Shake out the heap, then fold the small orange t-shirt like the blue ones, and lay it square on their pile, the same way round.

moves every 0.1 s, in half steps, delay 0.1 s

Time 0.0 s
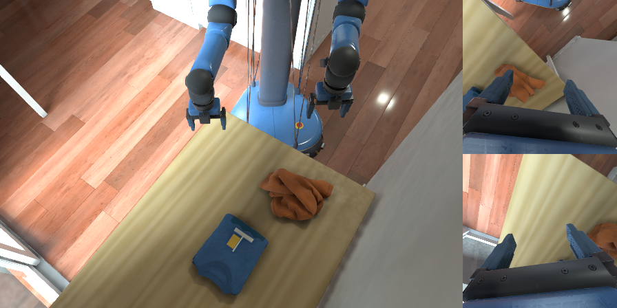C562 R465740403500600500600500501094e479692481 L559721400500600500600500501094e581688473

hold
B500499501
B499495503
B497490505
B495486508
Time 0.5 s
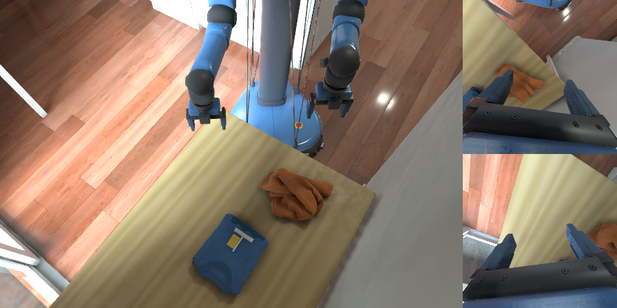C562 R465739402500600500600500502094e479692481 L559721400500600500600500502094e580688473

B494481511
B494476513
B493472516
B491469518
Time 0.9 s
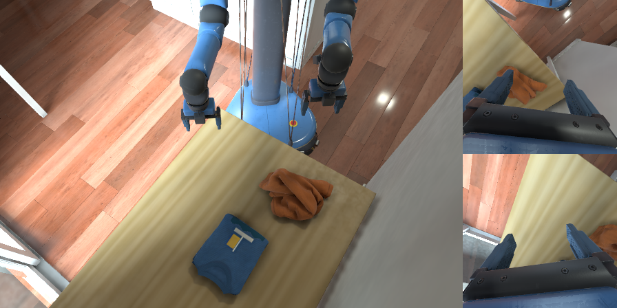C562 R460739403500600500600500505094e472692481 L554721404500600500600500505094e574688477

B490466520
B490462522
B489459524
B488456525
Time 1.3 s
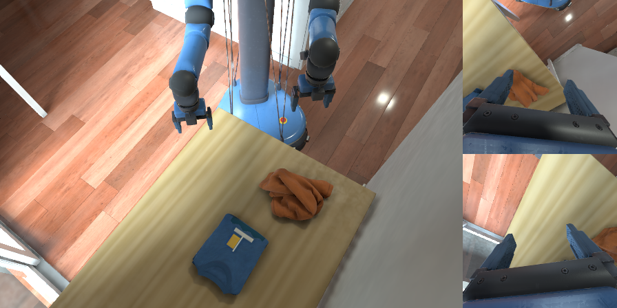C562 R453739402500600500599500512094e460692481 L547721409500600500599500512094e562688483

B487454526
R498500500 B487452528
B487450529
B487449529
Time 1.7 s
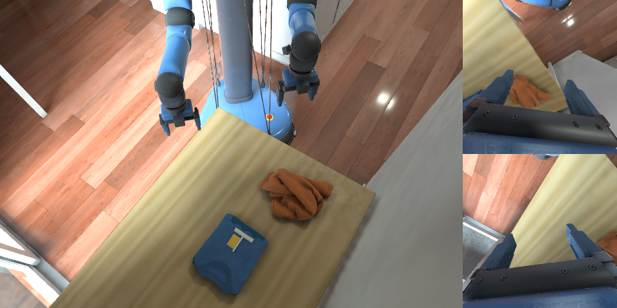C562 R443739400500600500598500520094e444692480 L535721416500600500598500520094e545688490

B486449529
B486449530
B487449530
B487449529
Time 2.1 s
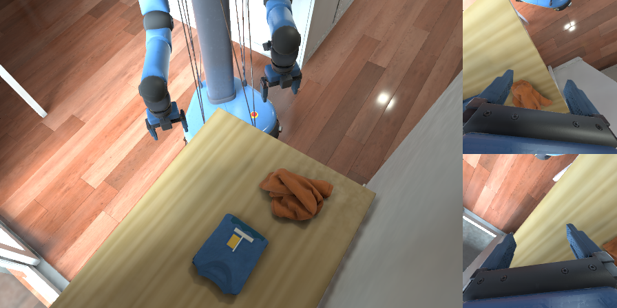C562 R431739397500600500595500530094e421692475 L521721422500600500595500530094e521688498

B487451528
B487453528
B487454527
B488456525
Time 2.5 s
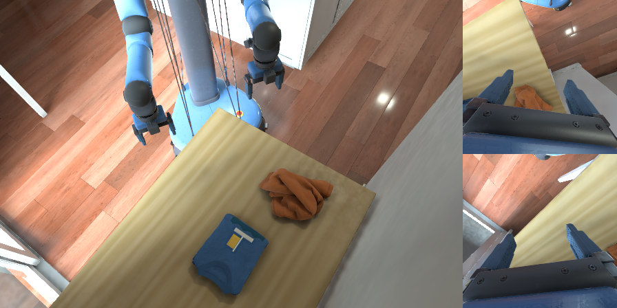C562 R422740394500600500593500538094e409692472 L511721425500600500593500537094e507688501

B489459523
B490462522
B490466520
B491470518
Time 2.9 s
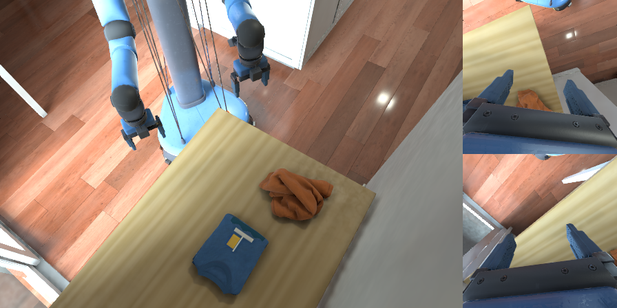C562 R414740390500600500590500544094e395692467 L500721428500600500590500544094e490688503

B493473516
B494477513
B495482510
B496487508
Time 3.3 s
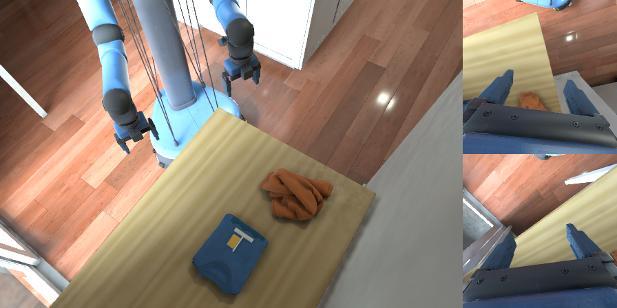C562 R409740387500600500587500548094e385692463 L493721429500600500588500548094e478688504

B497491506
B498495503
B501496502
B505492507
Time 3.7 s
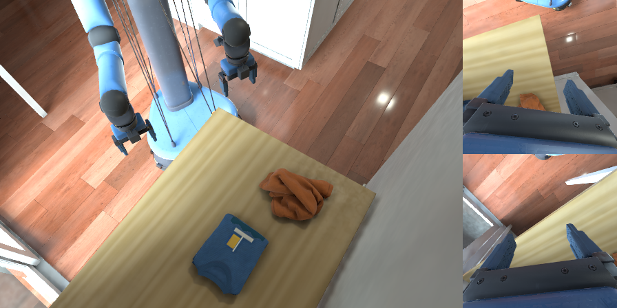C562 R408740387500600500587500549094e383692462 L492721430500600500587500549094e475688504

B510484514
B514475521
B519467528
B523460534
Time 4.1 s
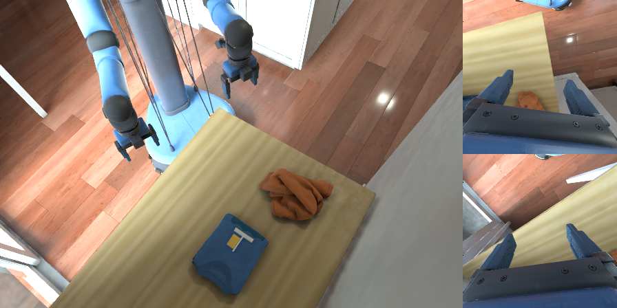C562 R412739379500600499584501554094e382692454 L493721427500600499584501554094e473688500

B527455538
B530451542
B533448546
B535445549
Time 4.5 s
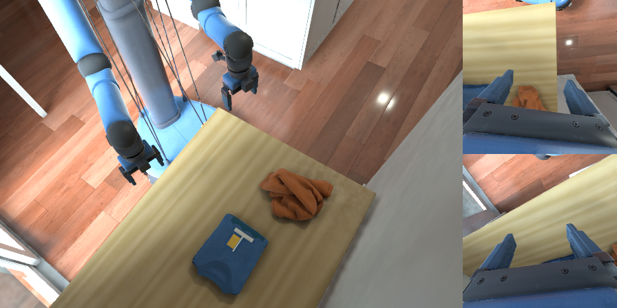C562 R420739355500600500576500565094e381692424 L494721414500600500576500565094e464688483

B535444550
L500500498 B535444550
B535444550
B534446548
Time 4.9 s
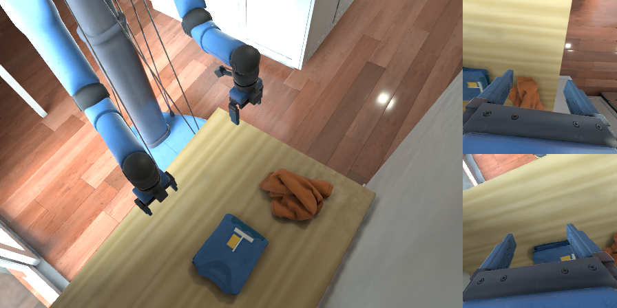C562 R433740335500600500566500575094e384692402 L498721403500600500566500575094e459688470

B531449545
B528453541
B525459537
B522465531
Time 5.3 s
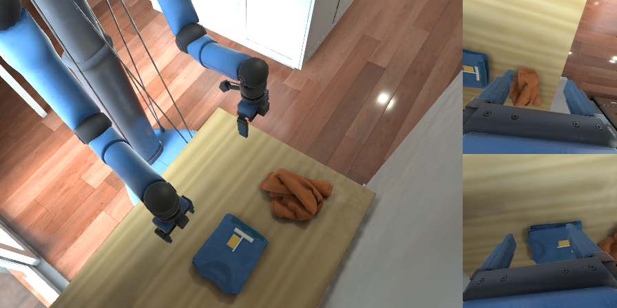C562 R448740316500600500555500583094e390692375 L503721393500600500555500583094e455688454

B517471525
B512478519
B508486512
B503494505
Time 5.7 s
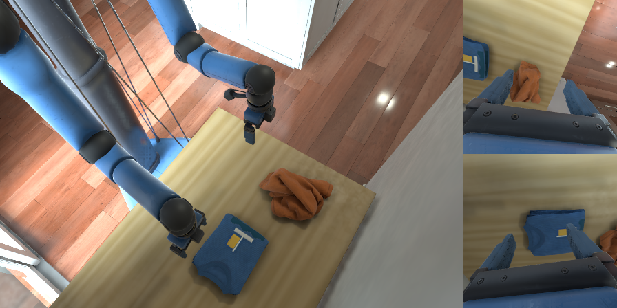C562 R457740307500600500549500587094e397692359 L507721387500600500549500587094e454688443

hold
hold
hold
hold
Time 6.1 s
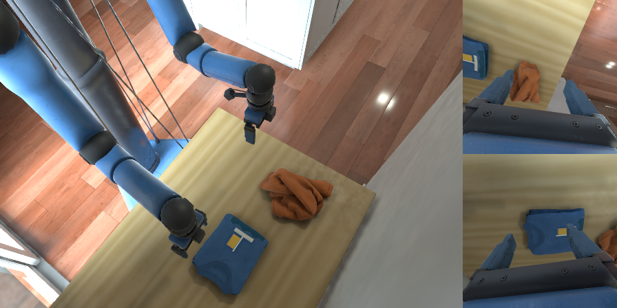C562 R457739308500600500549500587094e397692359 L506721389500600500549500587094e454688443

hold
R516494512500500500497 L517496489500500498497
R531482530500500500492 L534492487497498494493
R543474542 L548488484495498493500
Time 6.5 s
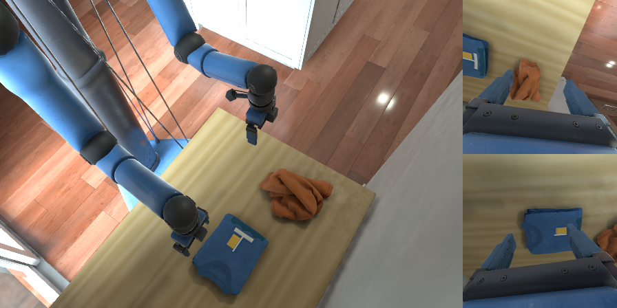C562 R460738310500600500549500587094e397692359 L509720387502600499549500587094e455687443

R550470549500502500487 L558486483495498491489
R559466556 L565484478494498489500
R564464559500502500493 L571484473494498489495
R566462561 L574482470494498489500
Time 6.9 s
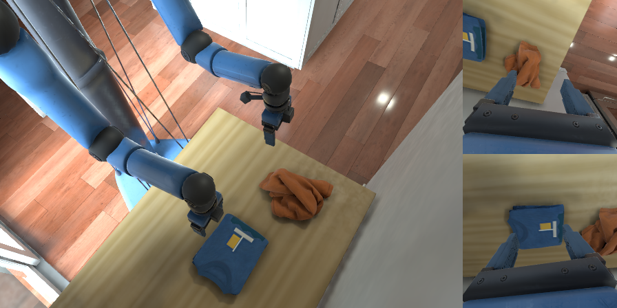C562 R473731323500600499550501587074e405690361 L524717382510599495547500588077e463682437

R571460564502500500494 L578480468494498487494
R571458566 L580480467494498487500
R571458568502502500494 L581480471492498487495
R571458568 L579480472492498487500
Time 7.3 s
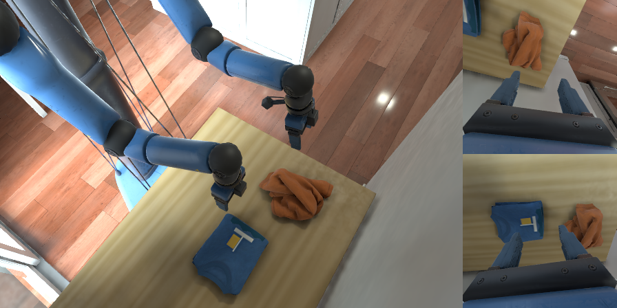C562 R487723336500600500550500586062e413687363 L540714375518598491546500589066e470675433

R569460566500502500495 L577480472494498487495
R566464561 L573480472494498487500
R561466555500500500495 L567482473494498489497
R554468550 L561484476494498489500
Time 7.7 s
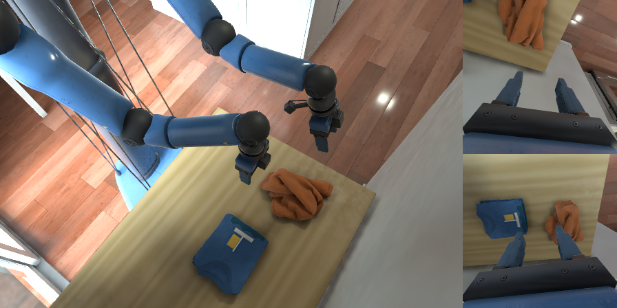C562 R502714350499600500552501586052e426680366 L557710370527596487544500590058e479665428

R545472544502502498500 L553486480495498491500
R536478535 L542488483495498493500
R529482528 L530490487497498494500
R515488516 L515496494
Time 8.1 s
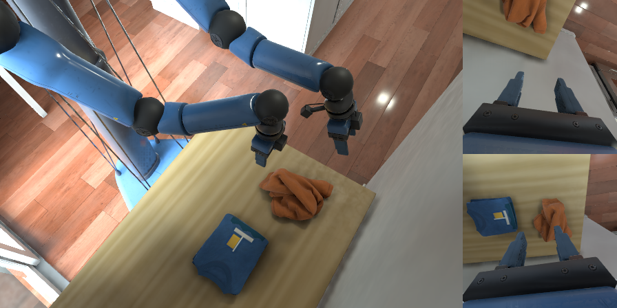C562 R512709360500600500552500585052e435673370 L568707365533593485543500590058e486655425

R503496506500500500497 L504498497500500498497
R500500498500500500497
hold
hold
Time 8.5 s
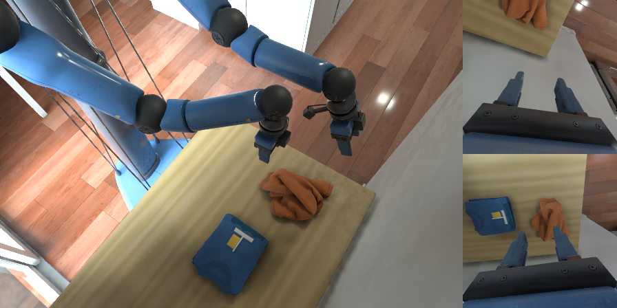C562 R513708361500600500552500585049e437671370 L569707365534593485543500590058e487653424

hold
hold
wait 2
R498498502
L498498502
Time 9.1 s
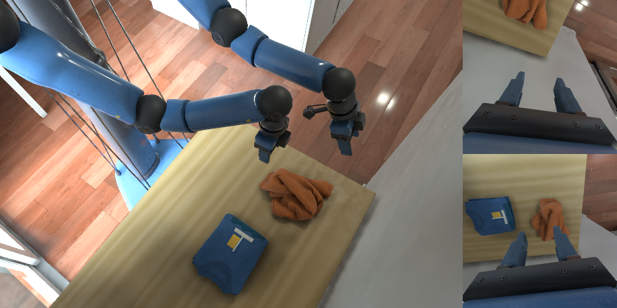C562 R513708361500600500552500585049e437671370 L569707365534593485543500590055e487653424

hold
hold
hold
R498502500 L500500500
R498508500e500510500 L500508500e500510502
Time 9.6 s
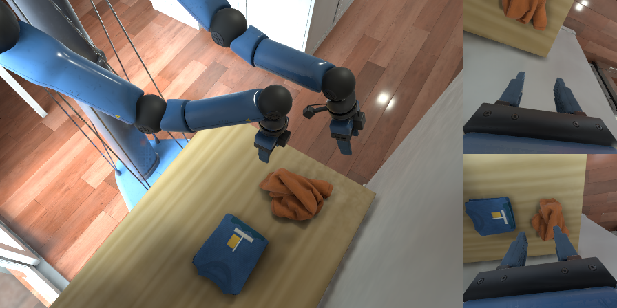C562 R513708361500600500552500585049e437671371 L569707365534593485543500590055e487654424

R500516500e500518500 L500518500e500522502
R500524500e502526500 L500526500e500530502
R500534500e500534500 L500532500e500536500
R500544500e498540500 L500542500e500542500
